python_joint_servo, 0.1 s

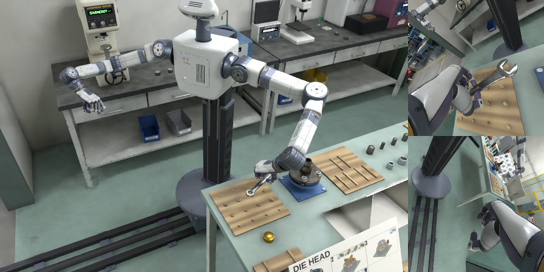R joints 17 65 -5 92 -74 100 76, 439 -420 993, 24 9 -97, -36 93 0, 22, tips 16 21 107, 17 72 108, 7 44 74, -10 40 66, -22 39 60. L joints -7 85 -11 88 123 -81 -112, 364 488 923, 4 -2 -100, 19 98 -1, 6, tips 19 -32 107, 19 -61 108, 6 -45 63, -10 -43 56, -22 -42 51. Torso joints 749. Base. Camera 1307 775 1906, -67 -41 -61, -52 85 -1
right.servo_j([0.297, 1.141, -0.082, 1.608, -1.289, 1.737, 1.332])
right.gripper.move(0.022)
right.move_thumb(0.016, 0.021, 0.107)
right.move_index(0.017, 0.072, 0.108)
right.move_middle(0.007, 0.044, 0.074)
right.move_ring(-0.010, 0.040, 0.066)
right.move_little(-0.022, 0.039, 0.060)
left.servo_j([-0.119, 1.489, -0.186, 1.532, 2.155, -1.421, -1.954])
left.gripper.move(0.006)
left.move_thumb(0.019, -0.032, 0.107)
left.move_index(0.019, -0.061, 0.108)
left.move_middle(0.006, -0.045, 0.063)
left.move_ring(-0.010, -0.043, 0.056)
left.move_little(-0.022, -0.042, 0.051)
torso.move(0.749)
base.move(0.000, 0.000, 0.000)

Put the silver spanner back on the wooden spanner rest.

right.servo_j([0.296, 1.142, -0.081, 1.608, -1.289, 1.737, 1.332])
right.move_thumb(0.016, 0.022, 0.107)
right.move_index(0.017, 0.073, 0.108)
right.move_little(-0.021, 0.039, 0.060)
left.servo_j([-0.116, 1.481, -0.175, 1.486, 2.181, -1.349, -1.844])
left.gripper.move(0.000)
left.move_thumb(0.019, -0.039, 0.103)
left.move_index(0.020, -0.053, 0.105)
left.move_ring(-0.010, -0.043, 0.055)
left.move_little(-0.021, -0.041, 0.052)
base.move(0.000, 0.000, 0.001)
